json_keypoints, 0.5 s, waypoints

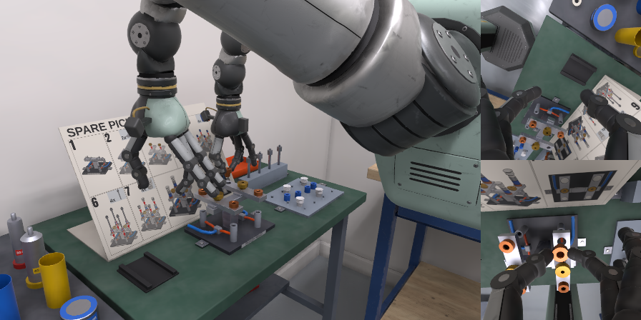R 545 -19 142, 1 0 -100, 2 -100 0, 16, tips 0 -18 144, 23 77 145, 0 15 146, -23 78 145. L 423 272 223, 1 0 -100, 90 44 1, 50, tips 0 35 145, 23 -99 133, 0 -33 147, -23 -96 135. Base. Camera -47 613 463, 62 -71 -33, -75 -66 2
{"right": {"points": [544.0, -20.0, 262.1, 544.4, -1.5, 142.1, 545.1, -37.5, 142.0], "thumb": [0.0, -18.3, 144.5], "index": [23.0, 77.5, 144.9], "middle": [0.0, 15.4, 145.9], "ring": [-23.0, 78.3, 145.1]}, "left": {"points": [421.6, 271.3, 342.8, 454.1, 287.1, 223.3, 391.6, 256.5, 222.5], "thumb": [0.0, 34.6, 144.8], "index": [23.0, -98.7, 132.6], "middle": [0.0, -32.7, 146.7], "ring": [-23.0, -95.6, 135.1]}, "base": [0.0, 0.0, 0.000]}

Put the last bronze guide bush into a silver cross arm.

{"right": {"points": [542.3, -18.1, 252.0, 543.0, -10.0, 131.8, 543.4, -31.6, 132.3], "thumb": [0.0, -11.1, 142.3], "index": [23.0, 77.2, 145.1], "middle": [0.0, 3.8, 142.1], "ring": [-23.0, 77.9, 145.3]}, "left": {"points": [422.8, 271.0, 342.9, 454.6, 287.1, 223.0, 391.7, 255.4, 222.7], "thumb": [0.0, 35.0, 144.9], "index": [23.0, -103.6, 127.9], "middle": [0.0, -33.2, 146.8], "ring": [-23.0, -99.6, 131.6]}, "base": [-0.1, 0.1, 0.000]}
